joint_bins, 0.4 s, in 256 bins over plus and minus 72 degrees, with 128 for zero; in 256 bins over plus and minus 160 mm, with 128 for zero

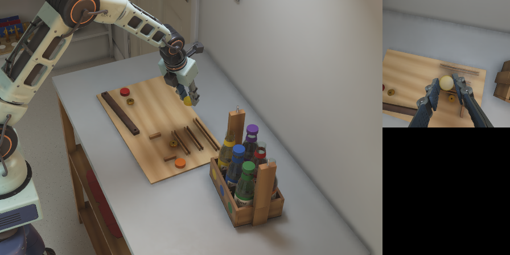R joints -9 37 8 98 3 25 -19, 617 180 174, 31 18 -93, 51 -86 0, 32. Torso joints 435. Base. Camera 35 -1055 1309, 32 66 -68, 91 -41 3

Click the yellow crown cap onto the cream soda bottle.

152 118 136 134 132 135 109 0 128 128 128 128
